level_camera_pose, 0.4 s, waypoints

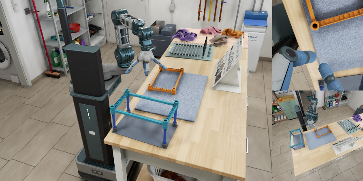R 35 749 1359, 0 100 -1, 16 -1 -99, 13, tips 0 -17 157, 124 0 138, 0 16 157, -124 0 138. Base. Camera 1812, -2 55 84, 100 4 0
R509687590500600499516499401013t500500500i500500500m500500500r500500500 B500500500

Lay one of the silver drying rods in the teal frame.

R517694628500600500542500409015m500501500r499500500
